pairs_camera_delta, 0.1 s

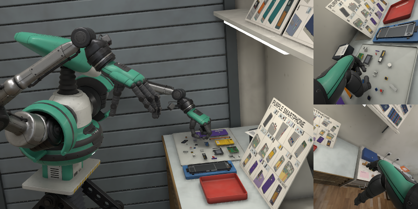R -56 18 1252, 9 96 27, 97 -1 -26, 96, tips 15 -12 123, 21 106 124, 4 106 125, -13 107 122, -28 104 102. L 195 153 2171, 10 96 26, -83 -7 55, 4, tips 18 -33 106, 18 -61 108, 7 -43 75, -10 -40 66, -21 -39 60. Base. Camera 1650, -9 -96 -27

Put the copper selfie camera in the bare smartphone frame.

R: position x=+0 y=+0 z=+0 | L: position x=-15 y=-9 z=+41 rotation rx=-0.9 ry=-9.1 rz=-2.7 grip=+1 thumb thumb_x=+0 thumb_y=+0 thumb_z=+0 index index_x=+1 index_y=+0 index_z=+0 middle middle_x=+0 middle_y=+0 middle_z=-1 ring ring_x=+0 ring_y=+0 ring_z=+0 little little_x=+1 little_y=+0 little_z=+0
